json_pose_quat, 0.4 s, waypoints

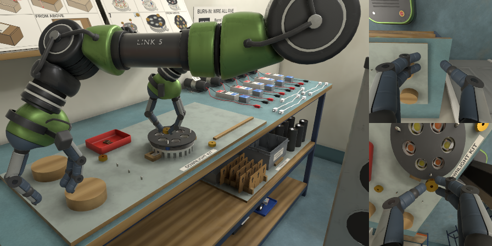R 390 53 111, -2 -1 -100, -85 -53 2, 15, tips 0 -16 144, 12 16 146, -12 16 146. L 313 413 135, 0 0 -100, 8 100 0, 36, tips 0 27 146, 12 -26 147, -12 -26 146. Base. Camera -129 582 425, 60 -71 -38, -76 -65 0
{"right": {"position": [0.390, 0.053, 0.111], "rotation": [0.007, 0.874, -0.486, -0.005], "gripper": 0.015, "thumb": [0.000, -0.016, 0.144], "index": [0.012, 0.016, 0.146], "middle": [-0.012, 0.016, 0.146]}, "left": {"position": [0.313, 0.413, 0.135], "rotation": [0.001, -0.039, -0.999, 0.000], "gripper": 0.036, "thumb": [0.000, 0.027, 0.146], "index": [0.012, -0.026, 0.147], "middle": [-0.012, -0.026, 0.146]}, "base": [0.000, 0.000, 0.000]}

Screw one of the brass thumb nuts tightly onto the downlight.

{"right": {"position": [0.391, 0.051, 0.105], "rotation": [0.007, 0.874, -0.486, -0.004], "gripper": 0.001, "thumb": [0.000, -0.006, 0.141], "index": [0.012, 0.008, 0.143], "middle": [-0.012, 0.008, 0.144]}, "left": {"index": [0.012, -0.025, 0.146]}}
